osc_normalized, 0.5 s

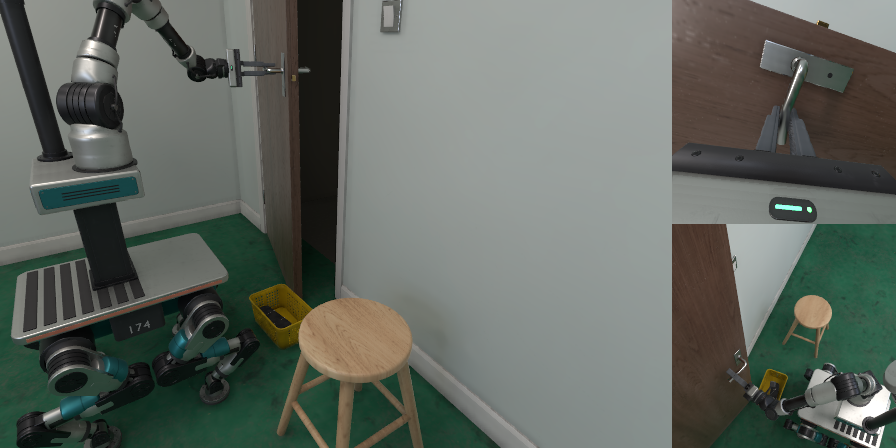R 649 235 1021, 96 -28 0, -4 -13 -99, 16. Camera -41 -1198 1120, 52 74 -43, 82 -57 2

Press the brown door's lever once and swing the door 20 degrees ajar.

[-0.009, -0.001, -0.001, 0.011, -0.002, 0.001, 0.12]
